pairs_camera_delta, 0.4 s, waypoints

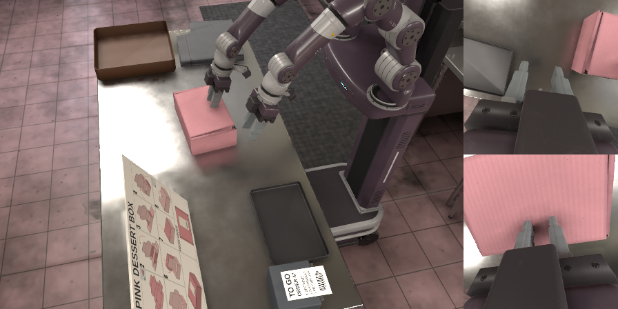R -66 -187 1455, -25 69 68, -32 -72 61, 27. L 54 -71 1234, -36 69 62, -32 -72 61, 40. Base. Camera 1086, 1 -65 -76

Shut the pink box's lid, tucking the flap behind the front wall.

R: position x=+0 y=+13 z=+16 | L: position x=+0 y=+0 z=+0 | base forward=+0 left=+0 turn_left=+0.0
